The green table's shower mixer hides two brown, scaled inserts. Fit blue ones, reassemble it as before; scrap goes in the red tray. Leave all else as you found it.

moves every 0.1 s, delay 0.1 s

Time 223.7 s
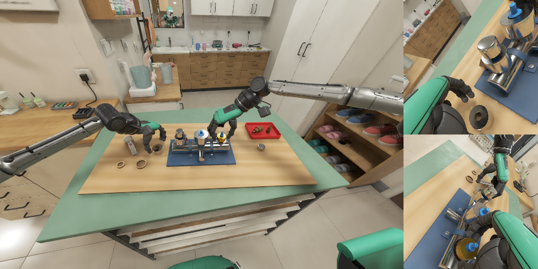C541 R520591353501600501401501488040t515519624i524574626m506574625r490540566l479539560e599527297 L452600352500600500457500410064t515493624i524414625m506414625r490459566l478461559e388557264 E489536

R499499500499441499500
R499499500500442498500
R500500499500442498500e447501523
R500499499500442498500
R501499500500442498500
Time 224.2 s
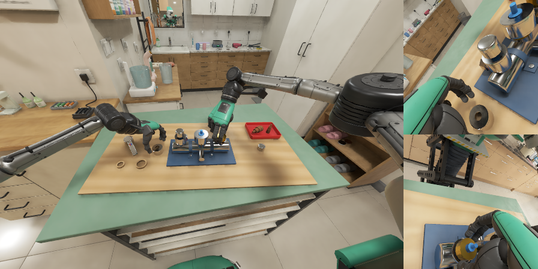C541 R520591353499600501457500410040t515519624i524574626m506574625r490540566l479539560e577530311 L452600352500600500457500410064t515493624i524414625m506414625r490459566l478461559e388557264 E489536

R501500500500449498500e463498508
R500499500500459498500
R501499500501475497500
hold
hold
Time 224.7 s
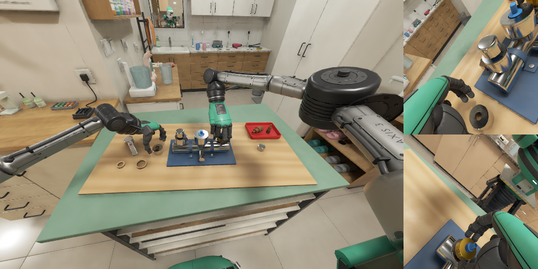C541 R520591353500600501524501403040t514519624i524574626m506574625r490540566l479539560e562529315 L452600352500600500457500410064t515493624i524414625m506414625r490459566l478461559e388557264 E489536

hold
R500499500500500500500
Rt500505500i500494500m500495500
R500500500500499500500
R500500500t500505500i500494500m500495500
R500500500500500500500t500501500i500494500
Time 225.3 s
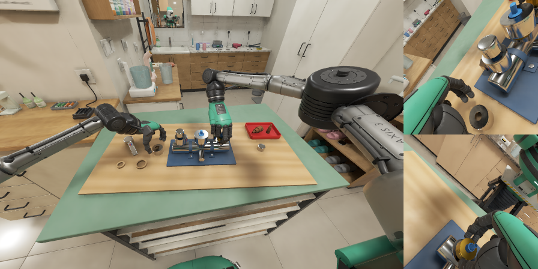C541 R520591353500600501525501403032t515523625i524569626m506570626r490540566l479539560e561529315 L452600352500600500457500410064t515493624i524414625m506414625r490459566l478461559e388557264 E489536

R500500500500502500500t501508498i499495498m500496498r500500499l500500499
R500500500500503500500t502518495i499491497m500491496r500500497l500500498
R500500500500510500500t503526492i498488496m499488495l501500497
R500499500500522501500r500500497
R500499500500536501500i498487496m499488496r500500497l501501497e520501497
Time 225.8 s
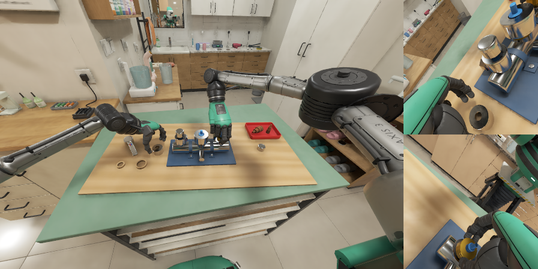C541 R520591353500600501516501401028t515525624i524568625m506568625r490540563l479539557e562530314 L452600352500600500457500410064t515493624i524414625m506414625r490459566l478461559e388557264 E489536

R500500500500548501500r500500497
R500500500500555501500r500500497l500500498e542500489
R500500500500558501500r500500497l500500498
R500500500500559501500e552496478
R500500500501559502500r500501498l500501498
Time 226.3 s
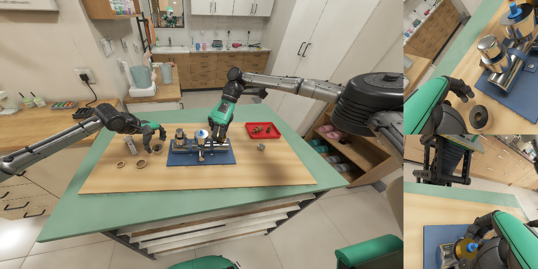C541 R520591353501600500427501431028t515525624i524568625m505568625r490540559l479539554e583530308 L452600352500600500457500410064t515493624i524414625m506414625r490459566l478461559e388557264 E489536

R500500500501559502500
R500500500501558502500e543491469
R500500500500555501500r500501499l500501499
R500500500500550501500
R500501500500545501500
